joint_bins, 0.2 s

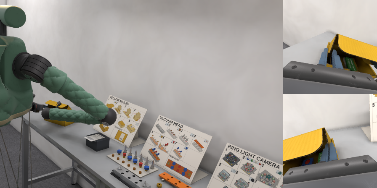R joints 51 32 -101 121 -34 -96 102, 623 -17 957, 98 -4 -19, -5 -100 -5, 2. L joints 51 52 -103 132 -36 -87 108, 590 179 967, 97 2 -23, 4 -100 7, 16. Torso joints 850. Base. Camera -1050 -1395 1704, 88 40 -25, 43 -89 11

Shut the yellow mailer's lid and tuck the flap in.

128 128 128 128 128 128 128 0 139 152 130 141 160 158 133 37 129 128 128 128
